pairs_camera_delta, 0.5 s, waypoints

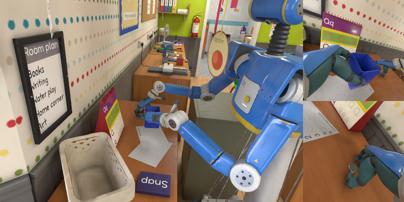R -55 101 1340, -6 91 41, -93 9 -35, 27, tips 16 18 106, 16 76 107, 7 44 75. L 4 82 1060, -3 10 100, 100 5 2, 78, tips 15 0 125, 21 -95 127, 4 -91 126. Base. Camera 642, 6 -91 -41

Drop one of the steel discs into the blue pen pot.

R: position x=+0 y=+2 z=+1 rotation rx=+0.0 ry=+0.1 rz=-0.1 grip=-9 thumb thumb_x=+1 thumb_y=+5 thumb_z=+0 index index_x=+1 index_y=-9 index_z=+0 middle middle_x=+0 middle_y=+0 middle_z=+0 | L: position x=+0 y=+0 z=+0 grip=-15 thumb thumb_x=+0 thumb_y=-14 thumb_z=+1 index index_x=+1 index_y=+4 index_z=+1 middle middle_x=+1 middle_y=+10 middle_z=-1 | base forward=+0 left=+0 turn_left=+0.0
